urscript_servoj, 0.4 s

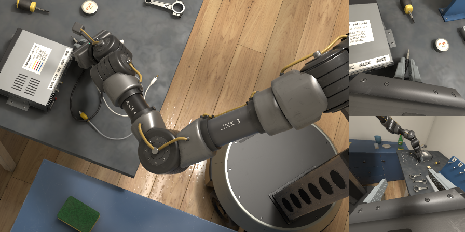R joints 88 27 -100 81 -24 50 -141, 554 -3 1142, -30 88 -37, 82 44 36, 110. L joints 12 55 -16 86 -37 -34 -104, 567 558 882, 63 12 -77, 18 -98 0, 11. Torso joints 843. Camera -44 827 2243, 21 -27 -94, -52 -84 12
servoj([1.5326, 0.4662, -1.7453, 1.4052, -0.4173, 0.8662, -2.4617]) # right
rq_move(0) # right
servoj([0.2179, 0.9578, -0.2872, 1.5026, -0.6514, -0.5985, -1.8148]) # left
rq_move(229) # left
set_torso([0.843])

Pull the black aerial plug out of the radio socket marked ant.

servoj([1.5325, 0.4649, -1.7455, 1.4030, -0.4175, 0.8673, -2.4617]) # right
servoj([0.2164, 0.9510, -0.2963, 1.4859, -0.6332, -0.5885, -1.8338]) # left
rq_move(254) # left
